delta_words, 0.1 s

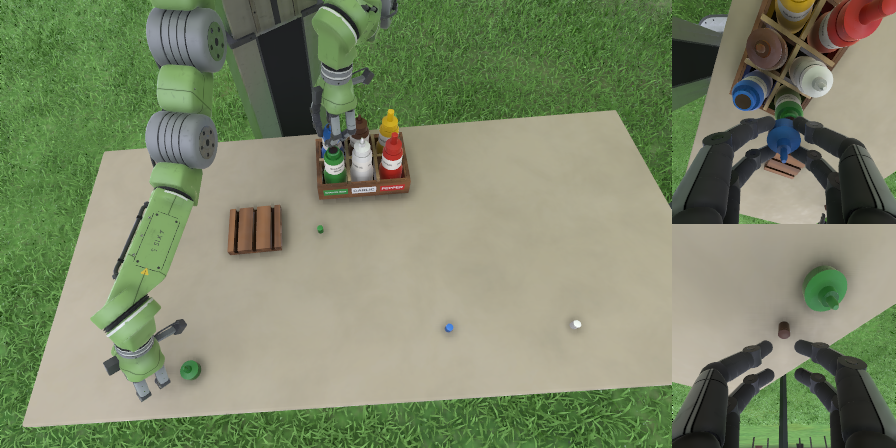R -428 786 82, -30 91 -28, 69 0 -72, 23, tips 18 -20 147, 18 20 146, -18 20 147, -18 -20 147. L -44 644 574, -12 99 -8, 52 -1 -85, 19, tips 19 17 146, 18 -18 146, -18 -16 146, -18 16 146. Base. Camera 1595, -5 88 47, 100 5 0

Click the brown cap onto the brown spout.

R right 0 open 1t500500499i500500500m500500500r500500500 L left 2 down 4 away 48 tipaway 1 cw 6 close 15t500495499i500508498m500509497r500491497 B500500500
